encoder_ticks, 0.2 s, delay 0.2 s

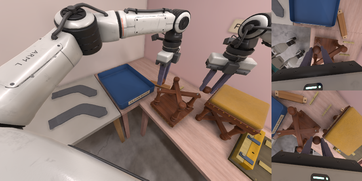R joints 108 30 -104 71 -74 90 -137, 561 -200 995, 0 0 -100, -7 -100 0, 35. L joints 106 4 -102 57 110 -90 121, 552 21 997, 0 0 -100, 94 -34 0, 36. Torso joints 342. Base. Camera 146 27 1313, 66 23 -72, 33 -94 0
3276,2384,860,2858,1210,3071,494,35,3258,2093,884,2695,3297,1026,3429,36,342,0,0,2048

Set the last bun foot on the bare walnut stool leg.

3237,2308,863,2706,1203,3071,423,1,3240,2095,879,2682,3285,1037,3414,26,342,0,0,2048
